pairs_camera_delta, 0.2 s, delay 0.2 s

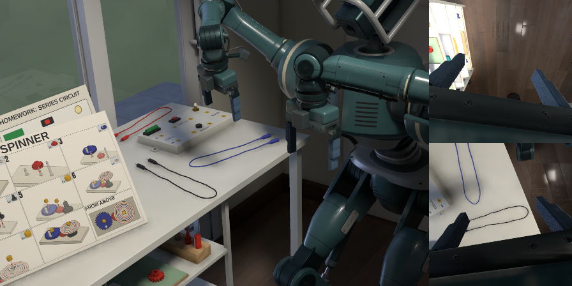R 20 -93 1695, 14 80 58, 62 39 -69, 110. L 211 27 1379, 6 91 41, 63 29 -72, 110. Base. Camera 1615, -6 -91 -41

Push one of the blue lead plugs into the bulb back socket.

R: position x=+13 y=-30 z=+108 rotation rx=+12.3 ry=+5.9 rz=-8.4 grip=-20 | L: position x=+0 y=+0 z=+0 | base forward=+0 left=+0 turn_left=+0.0
